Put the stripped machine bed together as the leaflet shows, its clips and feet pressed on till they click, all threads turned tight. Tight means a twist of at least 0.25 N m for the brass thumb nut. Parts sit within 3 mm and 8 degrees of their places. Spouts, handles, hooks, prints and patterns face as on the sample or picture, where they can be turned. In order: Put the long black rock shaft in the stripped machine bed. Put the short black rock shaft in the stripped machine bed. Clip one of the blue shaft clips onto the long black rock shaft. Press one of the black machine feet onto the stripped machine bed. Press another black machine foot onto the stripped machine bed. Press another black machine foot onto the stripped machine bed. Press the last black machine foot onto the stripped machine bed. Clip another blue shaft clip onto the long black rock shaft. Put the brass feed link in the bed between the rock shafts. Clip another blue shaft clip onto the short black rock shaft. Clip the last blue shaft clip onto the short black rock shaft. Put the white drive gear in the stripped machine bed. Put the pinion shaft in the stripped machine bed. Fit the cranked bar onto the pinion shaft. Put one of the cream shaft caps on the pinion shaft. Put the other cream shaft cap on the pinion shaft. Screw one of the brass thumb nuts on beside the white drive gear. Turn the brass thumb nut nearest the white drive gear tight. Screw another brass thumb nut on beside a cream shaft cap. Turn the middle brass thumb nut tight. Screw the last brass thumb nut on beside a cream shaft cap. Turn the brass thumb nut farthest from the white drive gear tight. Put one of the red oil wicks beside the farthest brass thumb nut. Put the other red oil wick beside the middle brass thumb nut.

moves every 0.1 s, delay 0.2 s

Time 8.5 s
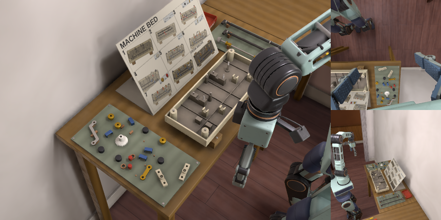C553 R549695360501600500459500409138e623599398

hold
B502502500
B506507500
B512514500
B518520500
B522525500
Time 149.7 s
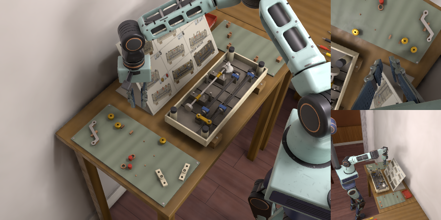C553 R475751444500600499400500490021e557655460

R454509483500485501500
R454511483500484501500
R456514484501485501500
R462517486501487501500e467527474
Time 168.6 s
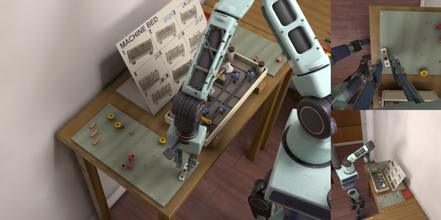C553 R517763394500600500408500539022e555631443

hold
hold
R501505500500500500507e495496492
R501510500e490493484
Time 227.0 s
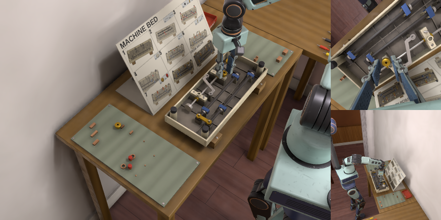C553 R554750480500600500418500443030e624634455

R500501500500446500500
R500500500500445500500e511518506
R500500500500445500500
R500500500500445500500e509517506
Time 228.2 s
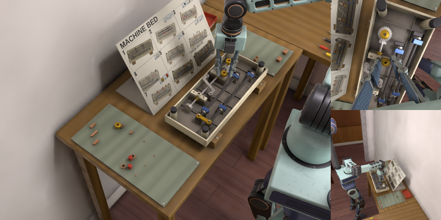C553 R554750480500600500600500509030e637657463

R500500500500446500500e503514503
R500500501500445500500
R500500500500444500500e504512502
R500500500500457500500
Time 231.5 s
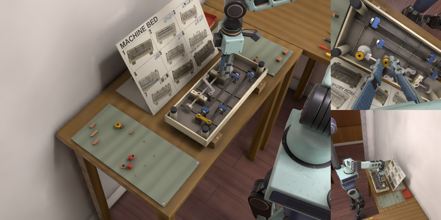C553 R554750480500600499493499400020e631643459

R501499500500555499500e488483494
R501499500500556499500
R501499500500555500500e486482492
R500499500500555499500
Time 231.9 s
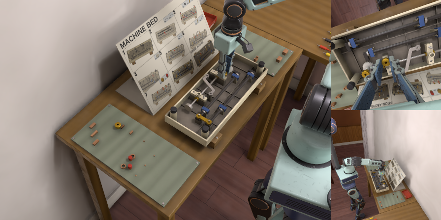C553 R554750480500600499428499430020e627638457

R500499500500555499500e484483492
R500499500500555500500
R500499500500555499500e482483490
R500499500500555499500
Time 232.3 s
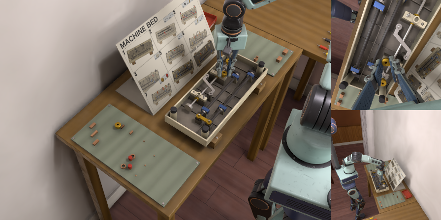C553 R554750480500600499400500507020e621630453

R500499500500556499500e481485490
R500499500500555499500
R500499500500554499500e481487490
R500498500500554499500
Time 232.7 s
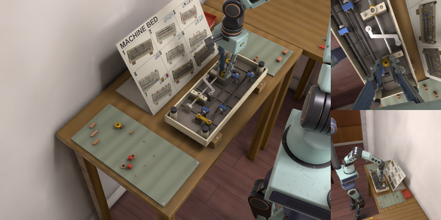C553 R554750480500600499447501585020e611622448

R500499500500555499500
R500498500500543499500
R499498500500521500500
hold
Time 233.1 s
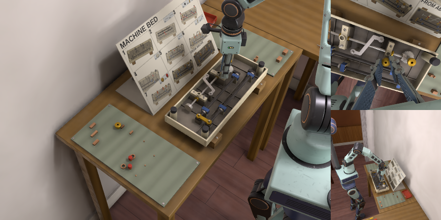C553 R554751480500600499521501598020e602617443

hold
R500498500500499500510
hold
R500499500500500500500
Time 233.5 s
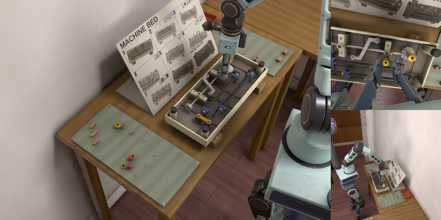C553 R554751480500600499525501597020e601617443

hold
R500501500500496500500
R500500500500477500500
R501500500500456500500
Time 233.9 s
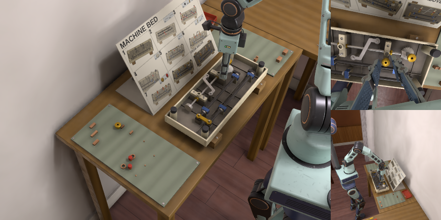C553 R554750480500600499524501597030e602616443

R501500500500447500500
R500501499500445500500e519511511
R500501500500444500500
R500500501500445500500e519514511
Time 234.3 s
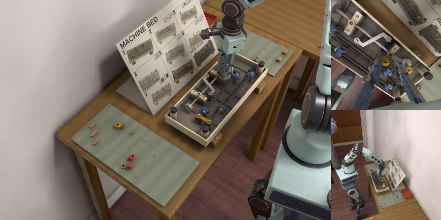C553 R554750480500600500461500592030e605618445

R500500500500445500500
R500500500499446500500e519515510
R500501500499444500500e519518512
R500501500500446500500e518517510
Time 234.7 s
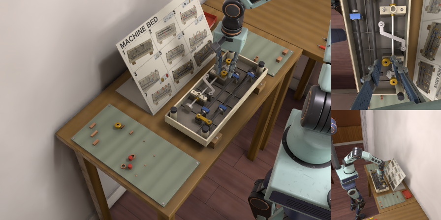C553 R554750480500600500405500532030e614624449

R500500499500446500500
R500500500500446500500e515517509
R500501501500444500500
R500501500500446500500e514519509
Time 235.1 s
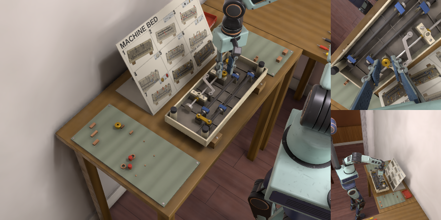C553 R554750480500600499419500442030e623633455

R500500500500445500500
R501500500500445500500e512519507
R500500500500444500500
R500501499500445500500e509518506
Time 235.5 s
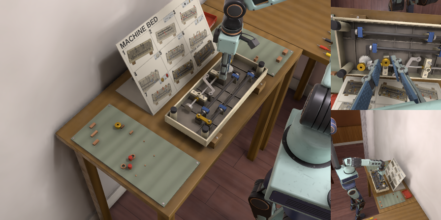C553 R554750480500600499478499403030e628639458

R500501500500445500500
R500500500500445500500e508518506
R500500500500446500500
R500501500500446500500e506516505
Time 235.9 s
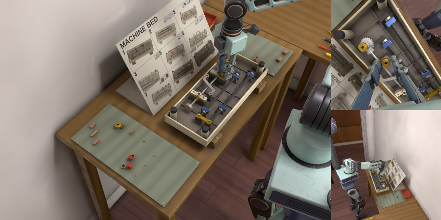C553 R554750480500600499558500418030e632647460

R500500500500446500500
R500500500500445500500e505515504
R500500500500444500500
R500501500500444500500e504516504
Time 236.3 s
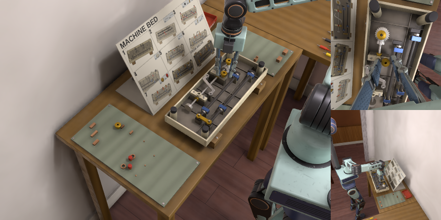C553 R554750480500600499600500497030e636655463

R500500500500445500500
R500500500500445500500e503514503
R500500500500444500500
R500501500500448500500e503512502
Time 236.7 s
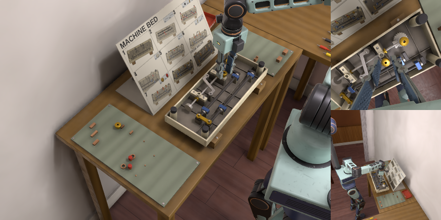C553 R554750480500600499569500572030e638661464

R501501500500468500500
hold
R500499500500498500500
hold
